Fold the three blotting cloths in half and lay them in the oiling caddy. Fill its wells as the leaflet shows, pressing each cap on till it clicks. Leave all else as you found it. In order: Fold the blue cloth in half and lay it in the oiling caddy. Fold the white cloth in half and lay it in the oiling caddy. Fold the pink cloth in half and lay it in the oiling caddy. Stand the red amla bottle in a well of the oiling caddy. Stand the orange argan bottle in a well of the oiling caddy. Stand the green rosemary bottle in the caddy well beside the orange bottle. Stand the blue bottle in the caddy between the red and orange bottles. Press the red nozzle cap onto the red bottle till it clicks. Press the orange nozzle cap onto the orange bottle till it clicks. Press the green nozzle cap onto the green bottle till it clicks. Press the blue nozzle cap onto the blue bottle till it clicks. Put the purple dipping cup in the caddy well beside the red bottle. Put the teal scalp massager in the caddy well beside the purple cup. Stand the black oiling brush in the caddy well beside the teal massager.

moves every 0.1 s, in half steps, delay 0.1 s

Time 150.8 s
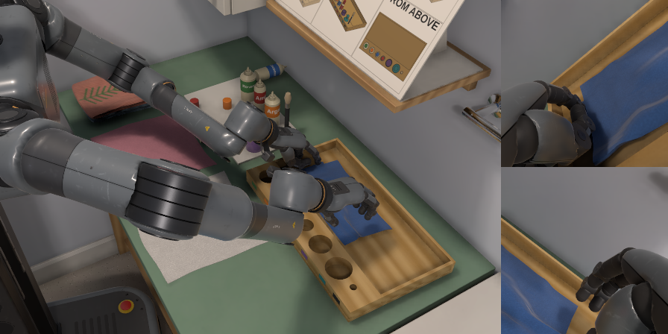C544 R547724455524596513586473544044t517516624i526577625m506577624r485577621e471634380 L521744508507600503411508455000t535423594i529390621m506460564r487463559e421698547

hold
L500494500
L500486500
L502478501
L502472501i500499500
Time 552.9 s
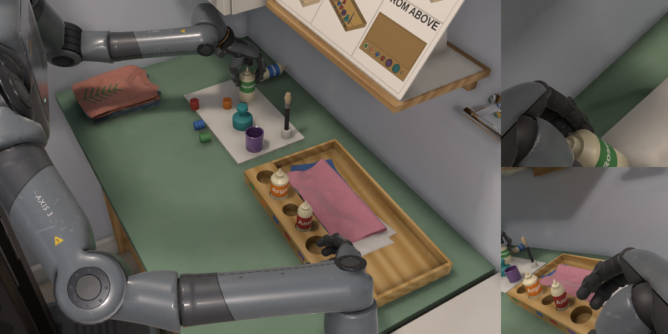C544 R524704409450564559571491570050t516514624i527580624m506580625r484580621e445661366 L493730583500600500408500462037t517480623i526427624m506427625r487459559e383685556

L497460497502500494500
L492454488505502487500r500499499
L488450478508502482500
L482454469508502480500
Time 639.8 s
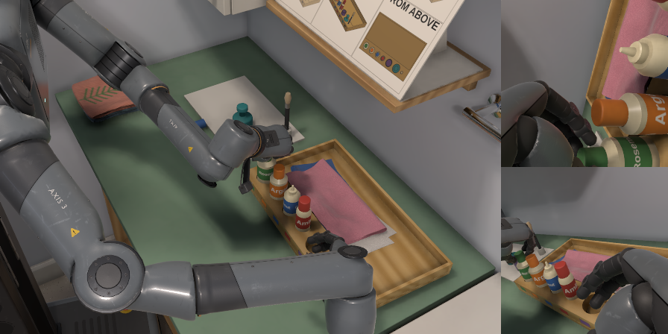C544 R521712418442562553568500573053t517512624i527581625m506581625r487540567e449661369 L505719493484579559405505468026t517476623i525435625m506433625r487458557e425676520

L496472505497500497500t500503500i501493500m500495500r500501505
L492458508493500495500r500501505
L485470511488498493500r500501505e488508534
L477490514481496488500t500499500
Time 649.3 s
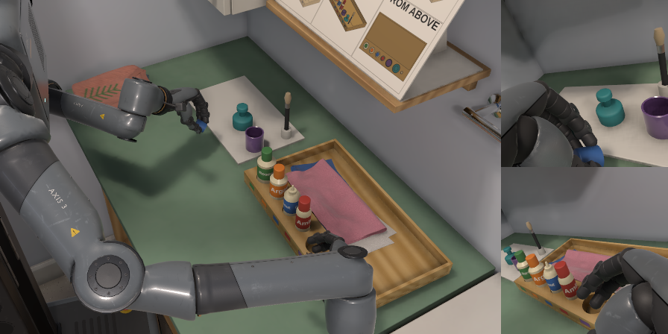C544 R521712418442562553568500573053t517512624i527581625m506581625r487540567e449661369 L465723528535594505468517407015t517471623i525440624m506439625r487458556e356692533

L517484470506526511500
L517484470509528510500
L519486471511528509500
L519488471511528509500
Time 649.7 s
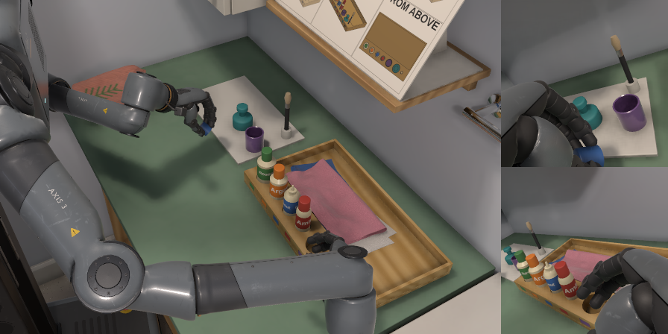C544 R521712418442562553568500573053t517512624i527581625m506581625r487540567e449661369 L468720521525597503447516417015t517471623i525440624m506439625r487458556e361693535

L519486471511528509500e532500517
L519486469511528509500
L519486471511528509500
L519486469511528509500
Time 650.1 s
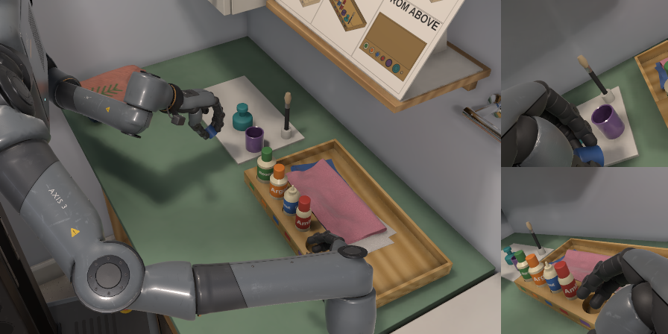C544 R521712418442562553568500573053t517512624i527581625m506581625r487540567e449661369 L473717514519598508427519434015t517471623i525440624m506439625r487458556e368693538

L519486469511528509500
L520488467511528509500
L520488467511528509500
L519488469511528509500
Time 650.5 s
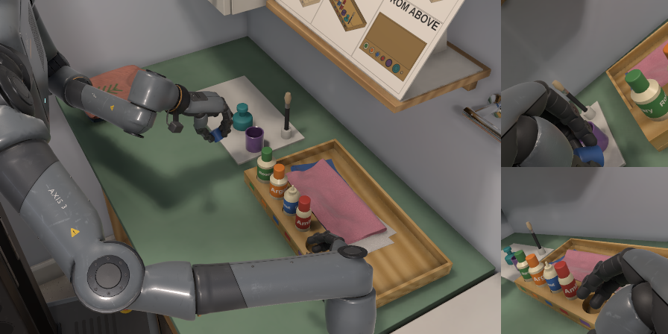C544 R521712418442562553568500573053t517512624i527581625m506581625r487540567e449661369 L477714506514598514414519453015t517471623i525440624m506439625r487458556e376693539

L519488469509528510500
L520488467509528510500e542492509
L520490467511528509500
L519492469511528509500
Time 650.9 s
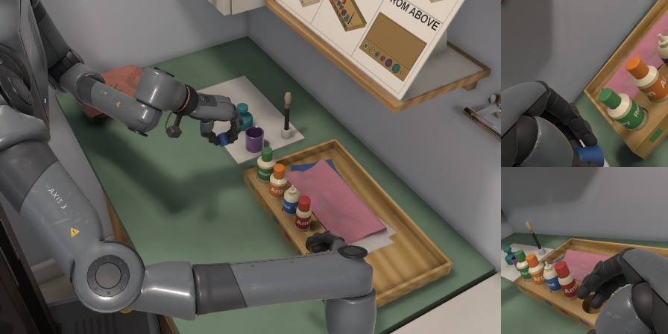C544 R521712418442562553568500573053t517512624i527581625m506581625r487540567e449661369 L481711499511598519404515475015t517471623i525440624m506439625r487458556e385692540

L520492467511528509500
L520492467511528509500
L519494469511528509500
L519496469510528508500
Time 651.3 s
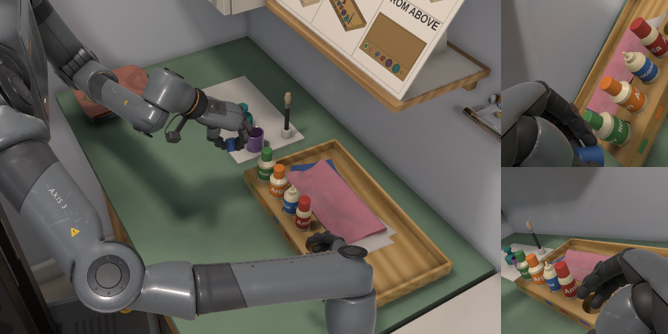C544 R521712418442562553568500573053t517512624i527581625m506581625r487540567e449661369 L485710492509596527401510497015t517471623i525440624m506439625r487458556e394690540

L519496469510528506500
L519496469513530501500
L520498467512530496500
L521500470510528496500
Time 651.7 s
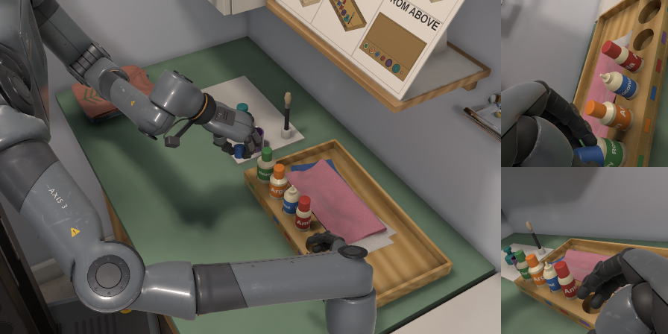C544 R521712418442562553568500573053t517512624i527581625m506581625r487540567e449661369 L490709485513593533402506521015t517471623i525440624m506439625r487458556e401687540

L521498470510530496500
L523498471510530496500
L523498471510530496500
L525498471510528496500
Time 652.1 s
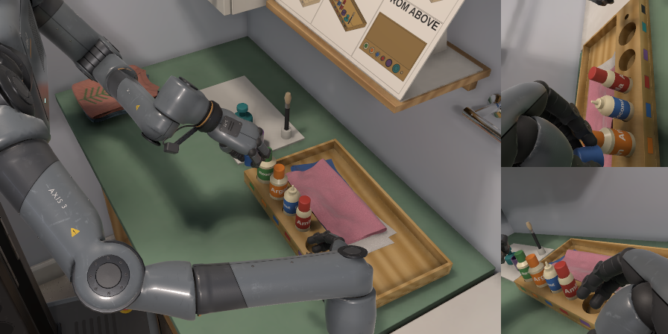C544 R521712418442562553568500573053t517512624i527581625m506581625r487540567e449661369 L494709479523590537409506540015t517471623i525440624m506439625r487458556e407685540

L525500471510528496500e531480508
L526500474511530494500
L527500477511530494500
L526500478510530496500
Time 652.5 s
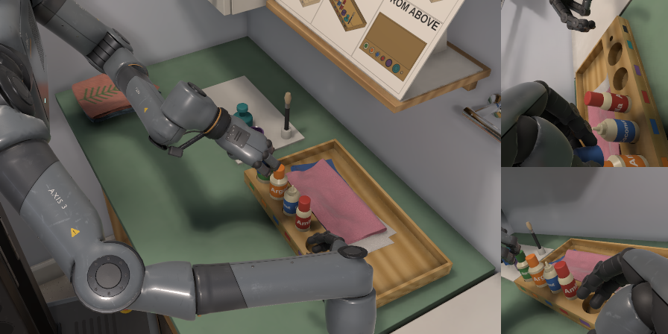C544 R521712418442562553568500573053t517512624i527581625m506581625r487540567e449661369 L500709473535585539420505560015t517471623i525440624m506439625r487458556e414681542

L526498478510530496500
L527500481510528496500
L529502486511528494500
L533506494509526493500t504474490i499512496r500499500
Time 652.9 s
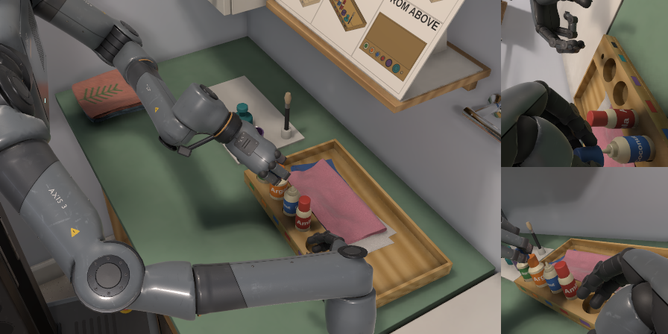C544 R521712418442562553568500573053t517512624i527581625m506581625r487540567e449661369 L508709467548580537438501578015t517471623i525440624m506439625r487458556e419676542

L536512502507522494500
L532516507506516496500
L520518504503510497500
L508516501
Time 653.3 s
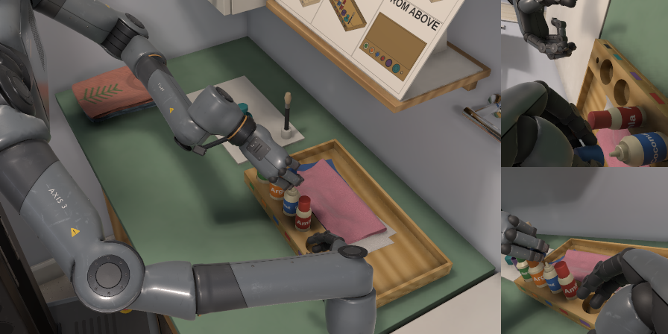C544 R521712418442562553568500573053t517512624i527581625m506581625r487540567e449661369 L515712467556575534450498587014t518470623i525440625m506439625r486457556e423672544

hold
hold
hold
Lt502475491
hold
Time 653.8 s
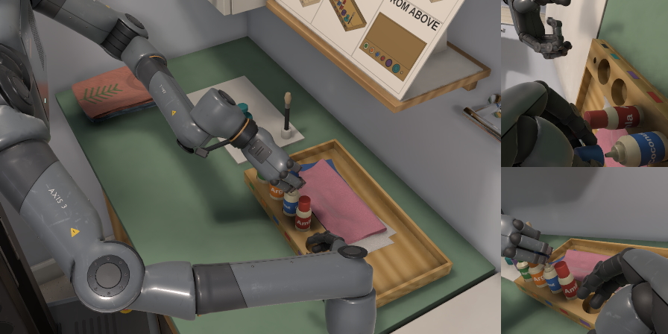C544 R521712418442562553568500573053t517512624i527581625m506581625r487540567e449661369 L516713467557575533451499587014t518470623i525440625m506439625r486457556e423672543

L500502500
L500504500
L498504499
L498506499
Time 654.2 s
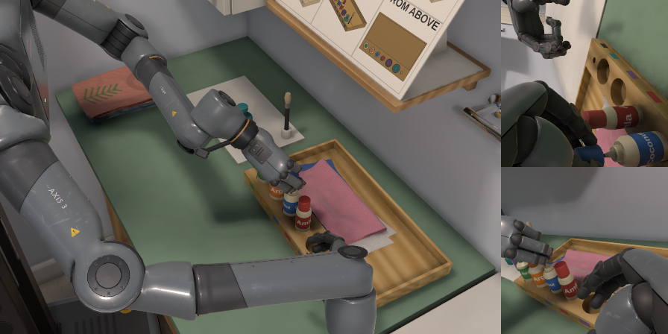C544 R521712418442562553568500573053t517512624i527581625m506581625r487540567e449661369 L516714467557575533451499587015t518470623i525440625m506439625r486457556e423673543

L500508500
L500510500
L500510500
L499510502
